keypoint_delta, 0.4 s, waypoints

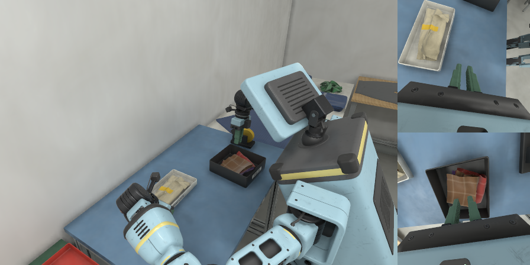R 184 673 1080, -9 99 -12, 58 15 80, 19. L -109 681 646, 35 77 54, 84 0 -54, 13. Base. Camera 821, 0 50 86, 100 1 0

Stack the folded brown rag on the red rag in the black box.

R507493497480495472523505531 L506491497529504475466504516
